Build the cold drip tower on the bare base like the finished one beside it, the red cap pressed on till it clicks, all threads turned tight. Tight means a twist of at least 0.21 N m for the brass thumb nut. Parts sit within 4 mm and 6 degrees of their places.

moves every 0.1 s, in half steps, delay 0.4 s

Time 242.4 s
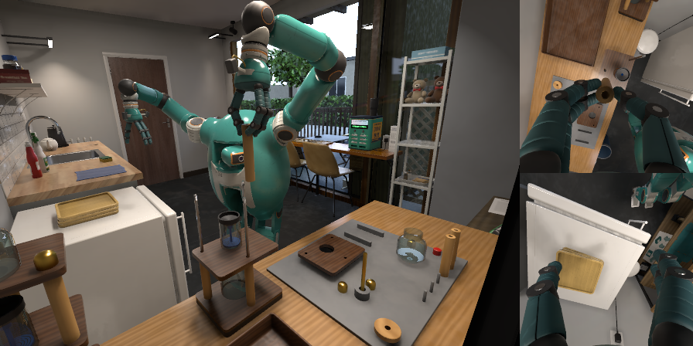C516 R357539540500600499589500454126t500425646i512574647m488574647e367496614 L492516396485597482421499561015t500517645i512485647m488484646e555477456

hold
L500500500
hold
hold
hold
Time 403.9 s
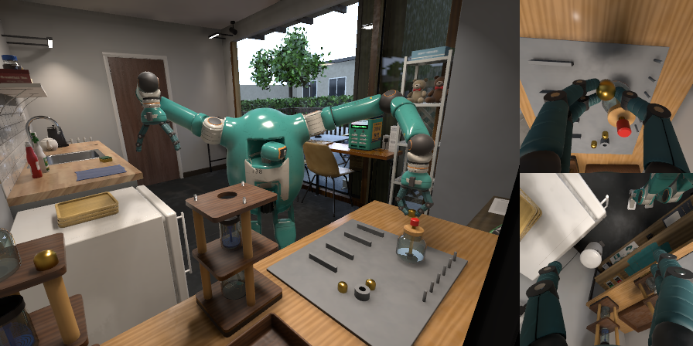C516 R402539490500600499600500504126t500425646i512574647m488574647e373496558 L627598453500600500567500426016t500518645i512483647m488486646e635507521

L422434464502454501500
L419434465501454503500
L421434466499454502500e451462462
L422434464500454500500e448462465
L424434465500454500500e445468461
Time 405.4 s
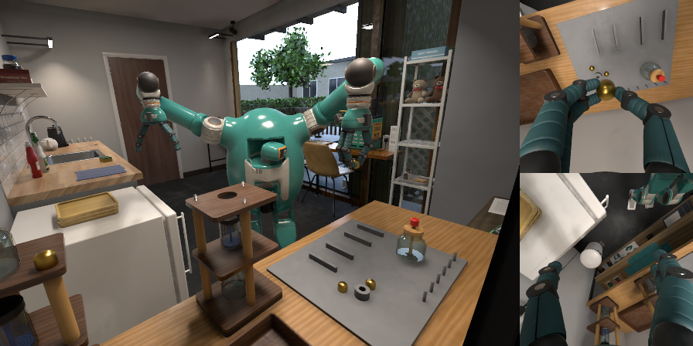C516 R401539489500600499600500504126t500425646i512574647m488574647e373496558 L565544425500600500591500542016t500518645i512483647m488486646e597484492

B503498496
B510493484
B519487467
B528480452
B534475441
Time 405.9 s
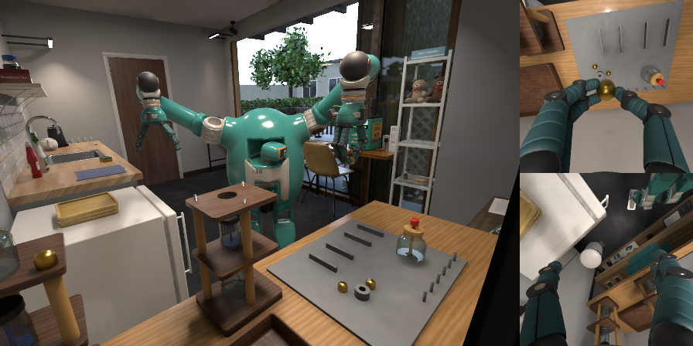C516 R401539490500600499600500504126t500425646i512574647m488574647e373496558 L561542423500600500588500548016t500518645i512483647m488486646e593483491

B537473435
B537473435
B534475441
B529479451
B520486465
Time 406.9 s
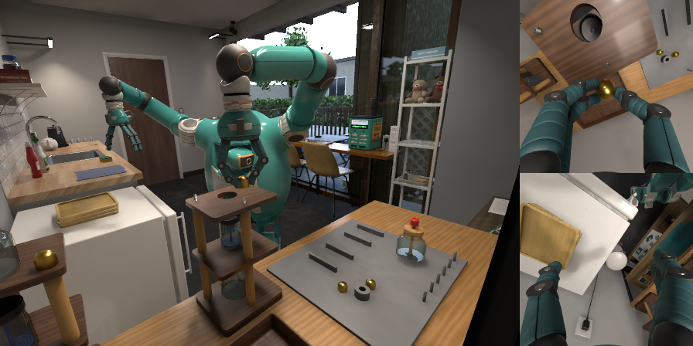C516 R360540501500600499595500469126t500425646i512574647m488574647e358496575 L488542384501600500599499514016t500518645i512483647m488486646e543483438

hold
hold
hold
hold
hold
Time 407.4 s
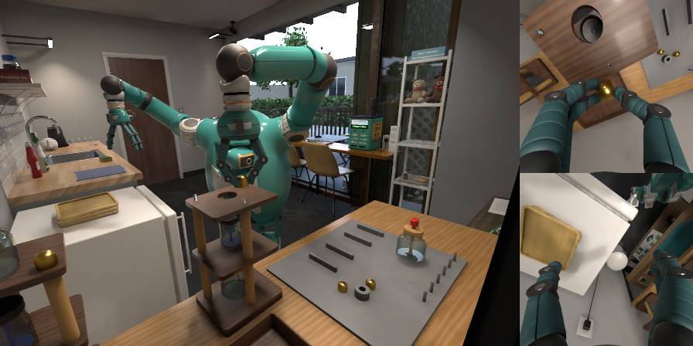C516 R361539502500600499595500469126t500425646i512574647m488574647e358496576 L489542385500600500599500514016t500518645i512483647m488486646e542483437

hold
hold
hold
hold
Li500521491m500515494
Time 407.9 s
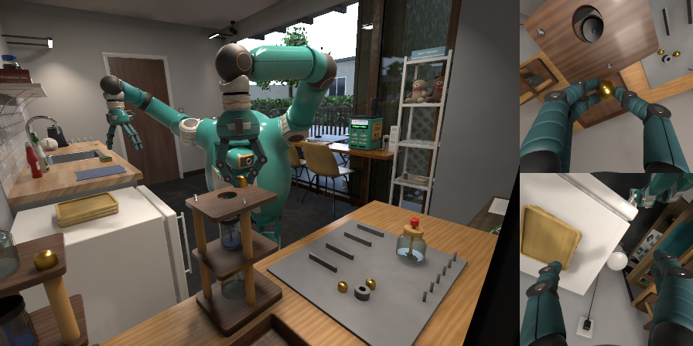C516 R361539502500600499595500469126t500425646i512574647m488574647e358496576 L489542384500600500599500514016t500518645i512483647m488486646e542483437

L499500502
L501508516
L503518528
L503524528
L502526523502500501500
L500524513
L500522504
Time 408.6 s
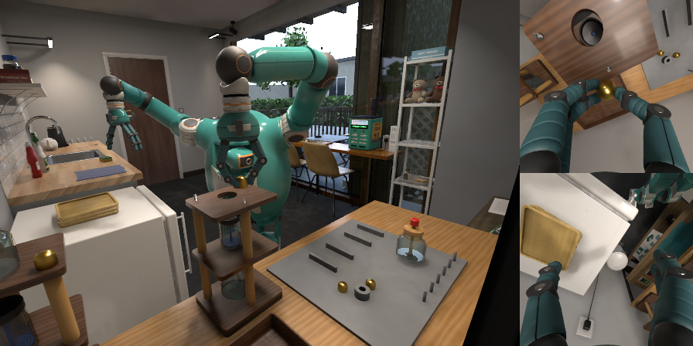C516 R361539502500600499595500469126t500425646i512574647m488574647e358496576 L489543387500600500599500514016t500518645i512483647m488486646e543483438

L499512502
hold
hold
L500500500
hold
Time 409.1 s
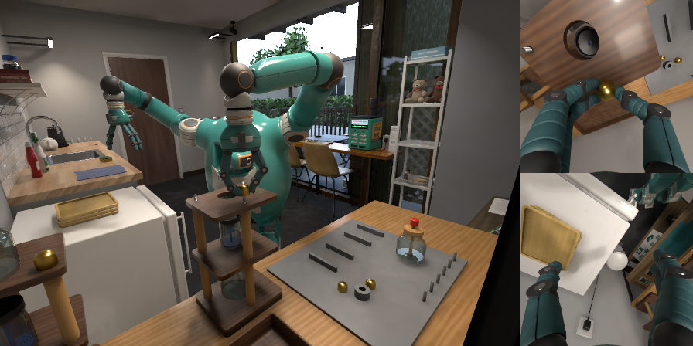C516 R361539502500600499595500469126t500425646i512574647m488574647e358496576 L489550391500600500599500514016t500518645i512483647m488486646e547483438

L500508500
L500516500
L501518498
L501520498
L501522498
hold
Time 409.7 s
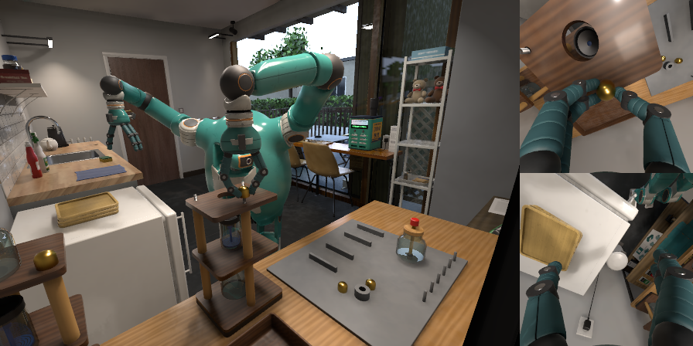C516 R361539502500600499595500469126t500425646i512574647m488574647e358496576 L489551391500600500599500514016t500518645i512483647m488486646e547483438

Li500519493m500515494
hold
L501514498
L501500498
L501484498
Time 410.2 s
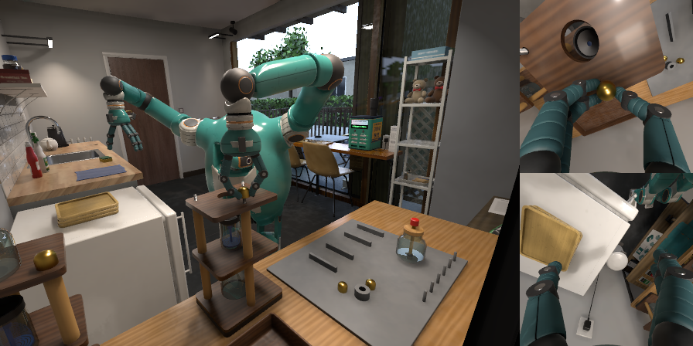C516 R361539502500600499595500469126t500425646i512574647m488574647e358496576 L489552391500600500599500514016t500518645i512484646m488487645e547484437

L500472500
L498466504
L498478504
hold
hold
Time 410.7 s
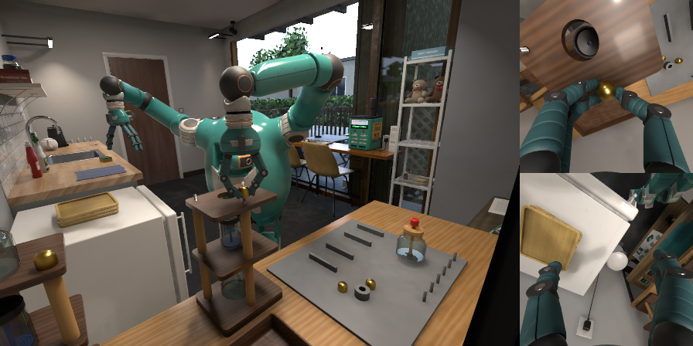C516 R361539502500600499595500469126t500425646i512574647m488574647e358496576 L489550391500600501599500514016t500518645i512483647m488487645e547484437

hold
L503500484
L505500469
L504502467
L504502473
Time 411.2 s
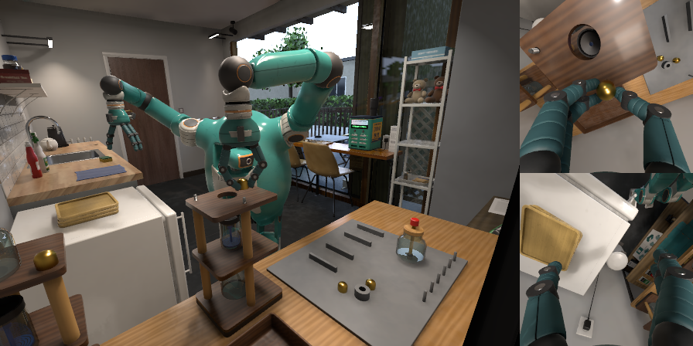C516 R361539502500600499595500469126t500425646i512574647m488574647e358496576 L489546391500600500599500514016t500518645i512483647m488487645e546482438

L502500486
hold
hold
hold
hold
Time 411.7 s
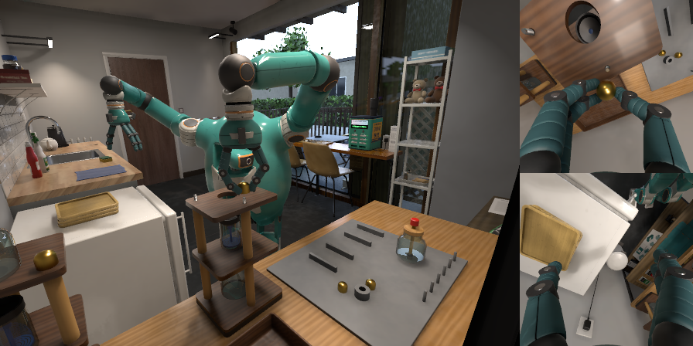C516 R361539502500600499595500469126t500425646i512574647m488574647e358496576 L490546384500600501599500514016t500518645i512483647m488487645e544485436

L497504516
L496510533
L496516531
L498518519
L498512508
hold
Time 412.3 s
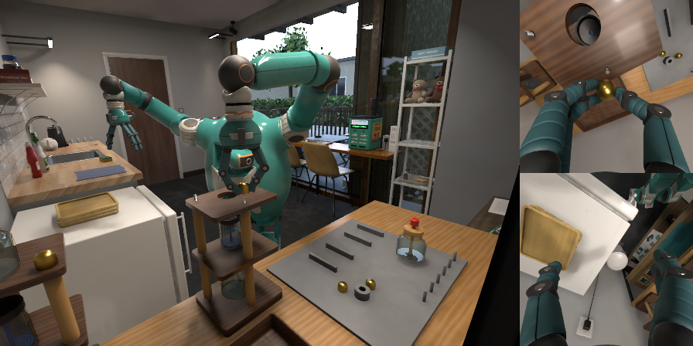C516 R361539502500600499595500469126t500425646i512574647m488574647e358496576 L489547387500600500599500514016t500518645i512483647m488487645e544484437

L500500500
hold
L500502500
L500508500
L501514503
L502518501
L500518500
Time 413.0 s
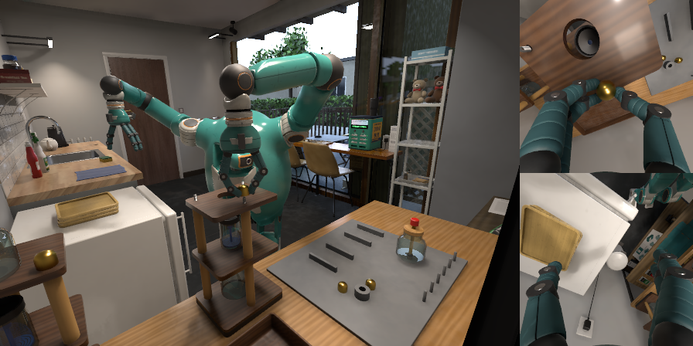C516 R361539502500600499595500469126t500425646i512574647m488574647e358496576 L489550391500600500599500514016t500518645i512483647m488487645e546484437

hold
hold
hold
L498504504500548500500
L498504504500596500500e507512494
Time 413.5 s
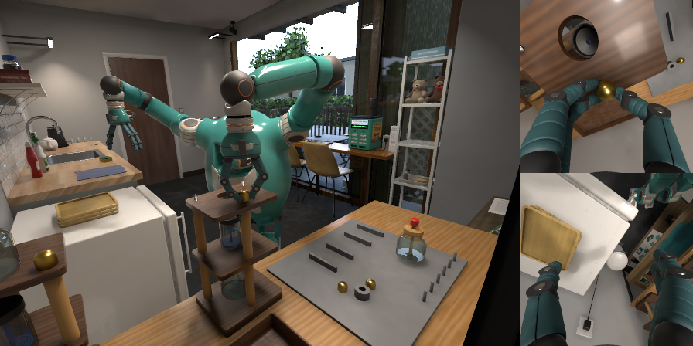C516 R361539502500600499595500469126t500425646i512574647m488574647e358496576 L489553390500600500599500514016t500518645i512483647m488487645e547485437

L500504504500614500500
L500504504499616497500
L502504505499616497500
L502504505500616500500
L502504505500616500500e510514493
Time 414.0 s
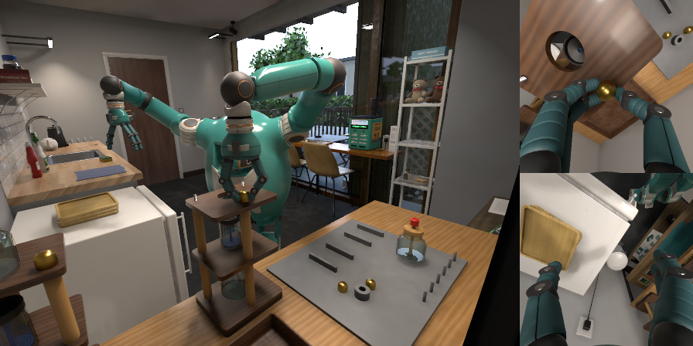C516 R361539502500600499595500469126t500425646i512574647m488574647e358496576 L489553390500600500595500469016t500518645i512483647m488487645e548486436

L505504504501618498500
L505504504501618498500
L505504503500616500500
L505504503500616500500
L505504503500616500500e506512496
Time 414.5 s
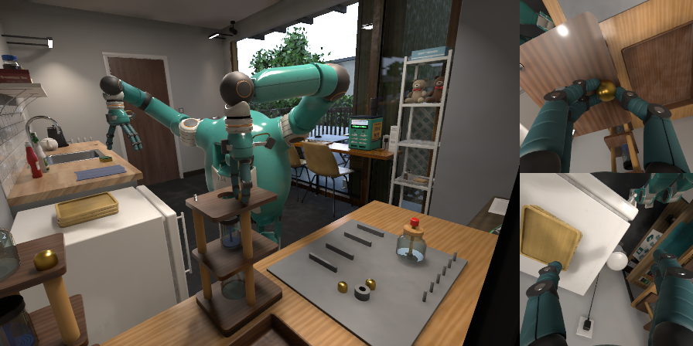C516 R361539502500600499595500469126t500425646i512574647m488574647e358496576 L488553391500600500517500401016t500518645i512483647m488487645e550491434

L506504501500618500500
L506504501498616499500
L507504499499616497500
L505504498501614498500
L505504498500614500500e504514495
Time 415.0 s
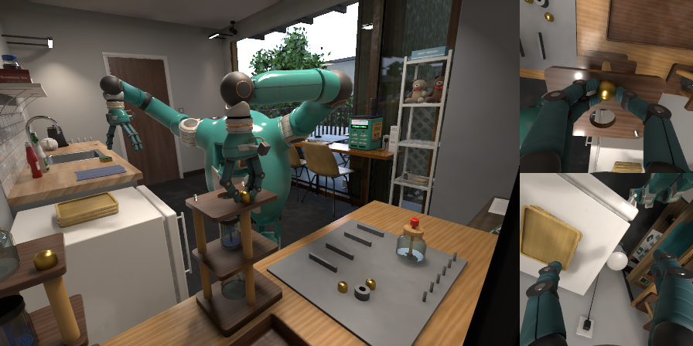C516 R361539502500600499595500469126t500425646i512574647m488574647e358496576 L489553391500600500420500440016t500519645i512483647m488487645e551495432

L505504498500616500500m500516493
L503504497501616498500
L503504497501616498500e500510496
L502504496500618500500
L501504498500616500500
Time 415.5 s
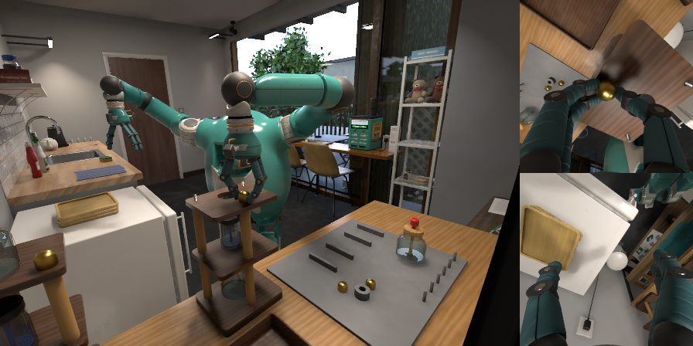C516 R361539502500600499595500469126t500425646i512574647m488574647e358496576 L489553391500600500410500543016t500519645i512483647m488487645e553499431

L501504498500616500500
L501504498501614498500e497510497
L500504500501616498500
L498502499500608500500
L499502502500568500500
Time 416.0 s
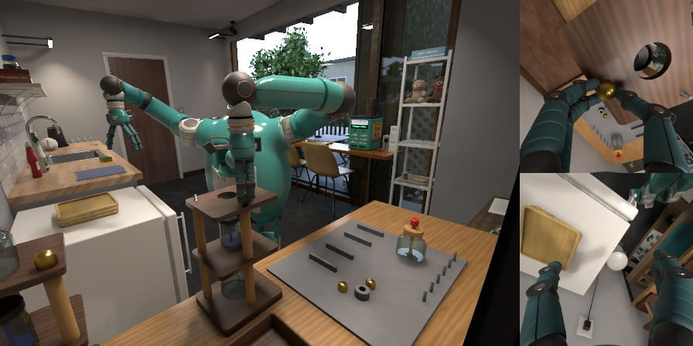C516 R361539502500600499595500469126t500425646i512574647m488574647e358496576 L489553391500600500496500600016t500518645i512483647m488487645e553503429

L499502502
L499502502501504498500
hold
hold
Lt500484494i500515495m500512495
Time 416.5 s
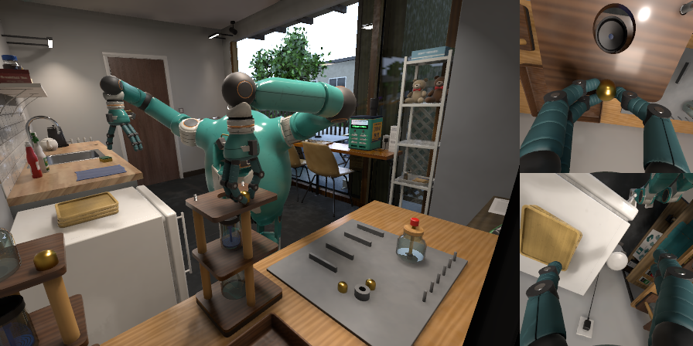C516 R361539502500600499595500469126t500425646i512574647m488574647e358496576 L489554390499600500572500569016t500518645i512483646m488487646e553506428

Lt500494498i500505498m500504498
Lt500501500i500499500m500499500
Lt500502500i500498500m500498500
Lt500503500i500497500m500497500
Lt500504500i500497500m500496500
Lt500506500i500495500m500491500
Lt500503500m500491500
Lm500494500
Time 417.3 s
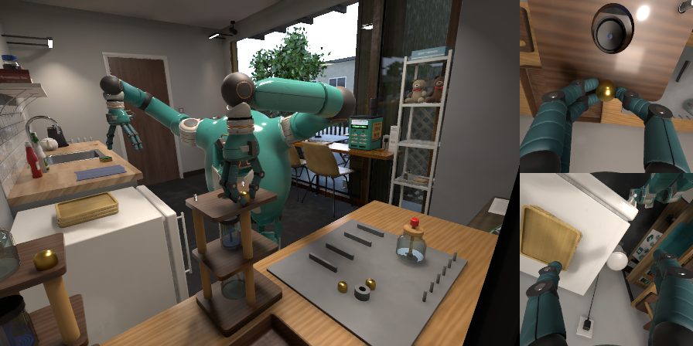C516 R361539502500600499595500469126t500425646i512574647m488574647e358496576 L489554391500600501573500569021t500521645i512481647m488485646e553506428

Lm500498501
L500500500500492500500
L500500500500454500500
L500500500500414500500e500486504
L500500500500394500500
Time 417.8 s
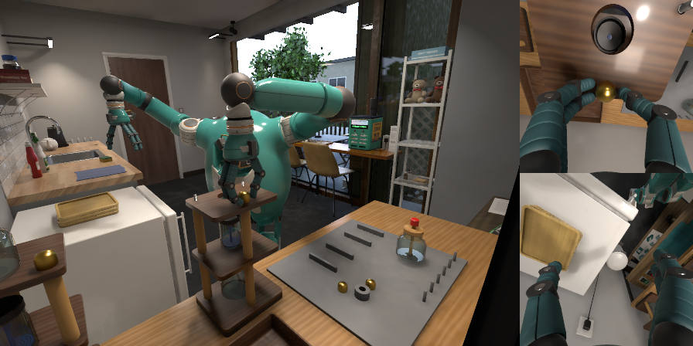C516 R361539502500600499595500469126t500425646i512574647m488574647e358496576 L489554391500600501573499569033t500526645i512476647m488476646e553506428

L500500500500390500500
L500500500500392500500
L500500500500392500500
L500500500500392500500e499484506
L500500500500392500500
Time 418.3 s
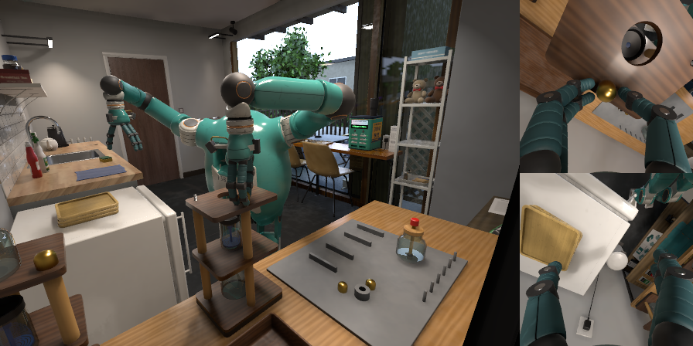C516 R361539502500600499595500469126t500425646i512574647m488574647e358496576 L489554391500600500516500599033t500526645i512475647m488476647e552504429

L500498500500390500500
L500502500500392500500
L500500500500392500500
L500498500500392500500e499484506
L500500500500392500500
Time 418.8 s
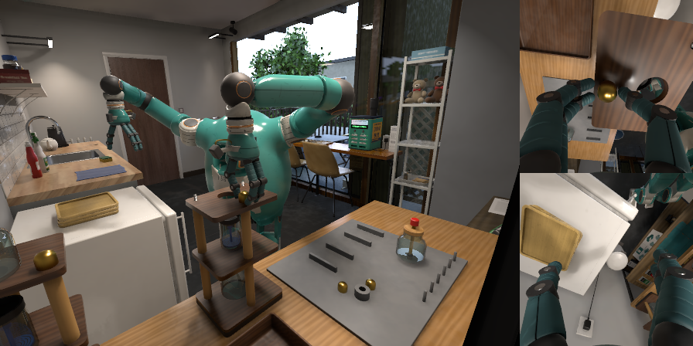C516 R361539502500600499595500469126t500425646i512574647m488574647e358496576 L489554391500600500423500564033t500526645i512475647m488476647e552500430

L500500500500392500500
L500498500500392500500
L500500500500390500500e497484507
L500500500500390500500
L499500502500392500500
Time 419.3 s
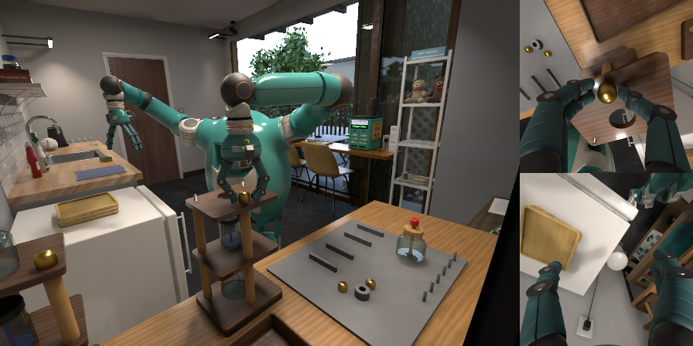C516 R361539502500600499595500469126t500425646i512574647m488574647e358496576 L489554391500600500406500466033t500526645i512475647m488476647e552497431

L498502499500392500500e495486506
L500500500500390500500
L500498500499392502500
L500500500500392500500e494482508
L500500500502390501500
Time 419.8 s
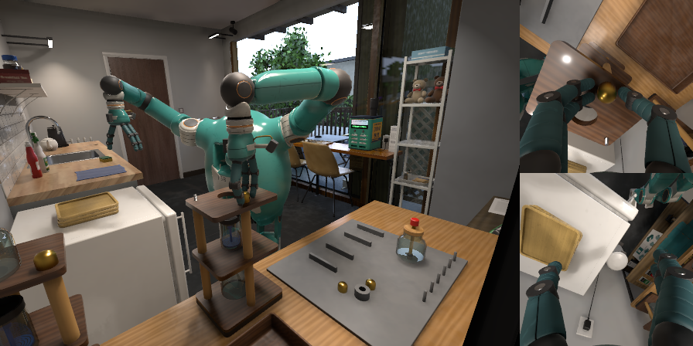C516 R361539502500600499595500469126t500425646i512574647m488574647e358496576 L489554391501600500481500402033t500526645i512475647m488476647e551494433

L500500500502390501500
L500500500500392500500
L500500500500390500500e490478511
L499500502500392500500
L499498502500400500500
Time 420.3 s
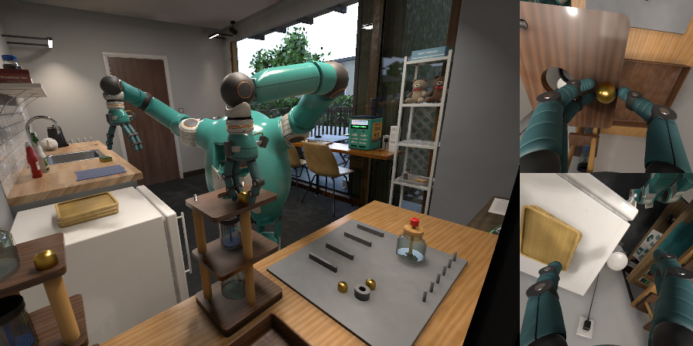C516 R361539502500600499595500469126t500425646i512574647m488574647e358496576 L489554391500600500575500434033t500526645i512475647m488476647e549489435

L500498500500436500500
L501500498500478500500
hold
L500500500500500500500
hold
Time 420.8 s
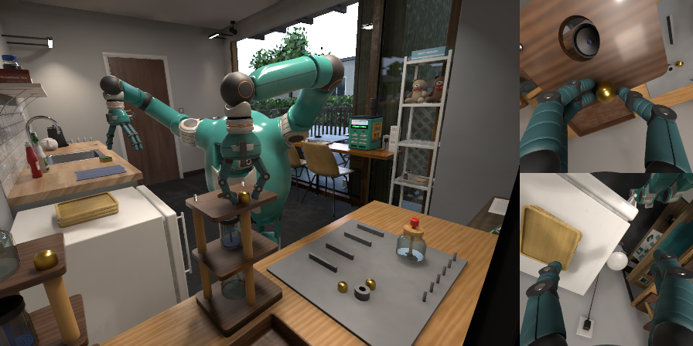C516 R361539502500600499595500469126t500425646i512574647m488574647e358496576 L489554391500600500597500524033t500525645i512475647m488476647e547484437

Lt500497500i500505500m500505500
Lt500490500m500506500
Li500505500m500506500
Lt500496500i500505500m500506500
Lt500502500i500505500m500505500
Lt500498499i500501499m500502499
Lt500492498i500502499m500504498
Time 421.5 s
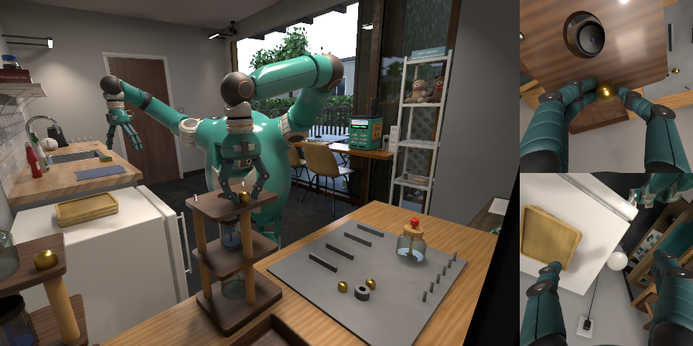C516 R361539502500600499595500469126t500425646i512574647m488574647e358496576 L489554391500600500596500528026t500522645i512478647m488479647e547484437

Lt500488496i500504498m500506497
L500500500500508500500t500488496i500506498m500507497
L498500499500546500500m500508497
L498500499500586500500
L500500500500604500500
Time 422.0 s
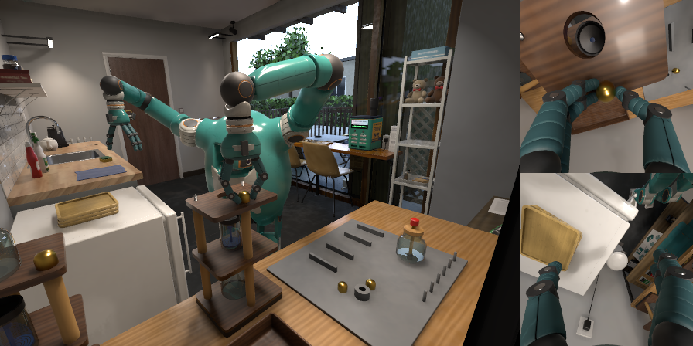C516 R361539502500600499595500469126t500425646i512574647m488574647e358496576 L489554391500600500596500528021t500520646i512482646m488482647e547484437

L499500502500608500500
L499500502500610500500e507514494
L499500502500610500500
L499500502500608500500
L499502502500610500500
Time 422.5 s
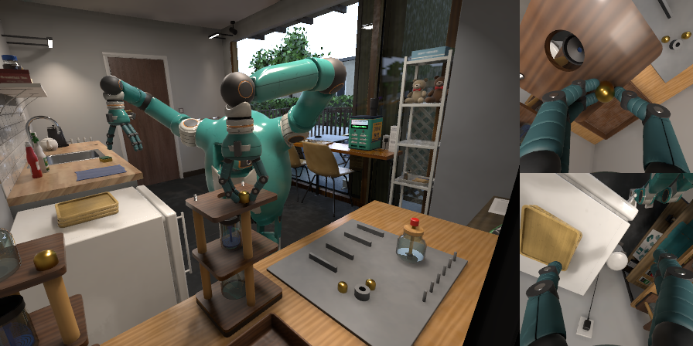C516 R361539502500600499595500469126t500425646i512574647m488574647e358496576 L489554391500600500597500474019t500518645i512482646m488482646e548487436

L501500503500610500500
L501500503500608500500e504510495
L501500503501610498500
L503500503499610497500
L503500503500610500500
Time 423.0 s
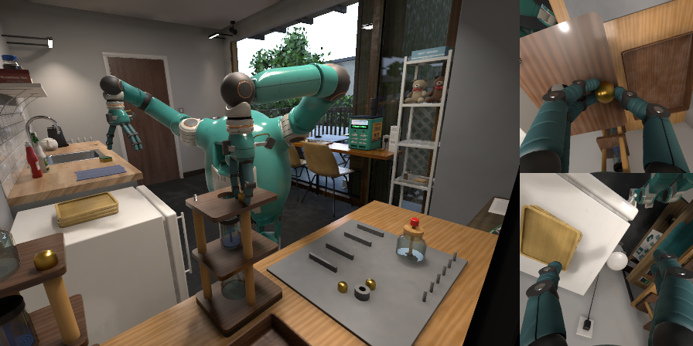C516 R361539502500600499595500469126t500425646i512574647m488574647e358496576 L489554390500600500526500404019t500518645i512483646m488482646e550492434

L503500503500608500500
L504500502500608500500
L504500502501608498500e503508497
L505500503501608498500
L505500503500610500500
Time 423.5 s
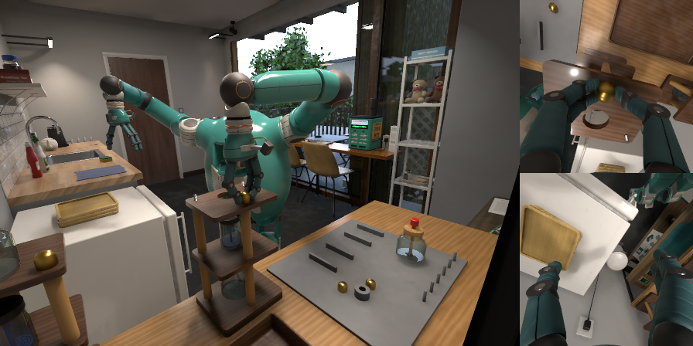C516 R361539502500600499595500469126t500425646i512574647m488574647e358496576 L489554391500600500431500428019t500519646i512483646m488482646e551496432

L506500501500610500500
L504500500498608499500e503508499
L504502500498608499500
L505502498500608500500
L505502498501608498500
